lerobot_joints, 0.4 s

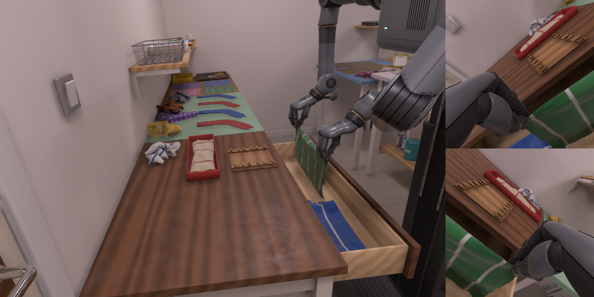R joints 34 94 -121 104 -74 -46 166, 274 -421 870, 17 -3 -99, 99 3 17, 0, tips 16 39 125, 24 51 125, 6 50 125, -13 48 121. L joints 39 9 -115 98 -9 -100 125, 269 -101 873, 17 1 -98, -98 -2 -18, 0, tips 15 -37 124, 24 -50 125, 6 -49 126, -13 -48 121. Torso joints 828. Base. Camera 632 783 1325, -1 -91 -41, -100 5 -8
{"right_j1.pos": 34.4, "right_j2.pos": 94.4, "right_j3.pos": -120.8, "right_j4.pos": 104.0, "right_j5.pos": -74.3, "right_j6.pos": -46.2, "right_j7.pos": 166.3, "right_grip.pos": 0, "right_thumb_x.pos": 15.8, "right_thumb_y.pos": 39.5, "right_thumb_z.pos": 125.0, "right_index_x.pos": 23.8, "right_index_y.pos": 51.5, "right_index_z.pos": 125.2, "right_middle_x.pos": 5.6, "right_middle_y.pos": 50.5, "right_middle_z.pos": 125.4, "right_ring_x.pos": -12.6, "right_ring_y.pos": 47.6, "right_ring_z.pos": 120.7, "left_j1.pos": 39.0, "left_j2.pos": 8.8, "left_j3.pos": -115.2, "left_j4.pos": 98.4, "left_j5.pos": -9.1, "left_j6.pos": -100.2, "left_j7.pos": 125.3, "left_grip.pos": 0, "left_thumb_x.pos": 15.3, "left_thumb_y.pos": -37.4, "left_thumb_z.pos": 124.2, "left_index_x.pos": 23.7, "left_index_y.pos": -50.1, "left_index_z.pos": 124.8, "left_middle_x.pos": 5.6, "left_middle_y.pos": -49.4, "left_middle_z.pos": 125.5, "left_ring_x.pos": -12.6, "left_ring_y.pos": -47.8, "left_ring_z.pos": 120.7, "t1.pos": 828.0, "forward.pos": 0.0, "left.pos": 0.0, "turn_left.pos": 0.0}

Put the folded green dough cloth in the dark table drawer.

{"right_j1.pos": 33.3, "right_j2.pos": 90.6, "right_j3.pos": -120.0, "right_j4.pos": 101.4, "right_j5.pos": -70.1, "right_j6.pos": -47.9, "right_j7.pos": 162.9, "right_grip.pos": 0, "right_thumb_x.pos": 20.6, "right_thumb_y.pos": 74.0, "right_thumb_z.pos": 109.1, "right_index_x.pos": 22.0, "right_index_y.pos": 32.1, "right_index_z.pos": 116.7, "right_middle_x.pos": 5.6, "right_middle_y.pos": 40.5, "right_middle_z.pos": 120.4, "right_ring_x.pos": -13.1, "right_ring_y.pos": 47.5, "right_ring_z.pos": 120.8, "left_j1.pos": 38.7, "left_j2.pos": 8.8, "left_j3.pos": -115.4, "left_j4.pos": 95.2, "left_j5.pos": -9.5, "left_j6.pos": -97.0, "left_j7.pos": 126.3, "left_grip.pos": 0, "left_thumb_x.pos": 20.9, "left_thumb_y.pos": -69.2, "left_thumb_z.pos": 109.8, "left_index_x.pos": 21.8, "left_index_y.pos": -32.2, "left_index_z.pos": 116.1, "left_middle_x.pos": 5.6, "left_middle_y.pos": -38.9, "left_middle_z.pos": 119.7, "left_ring_x.pos": -13.1, "left_ring_y.pos": -47.6, "left_ring_z.pos": 120.8, "t1.pos": 828.0, "forward.pos": 0.0, "left.pos": 0.0, "turn_left.pos": 0.0}
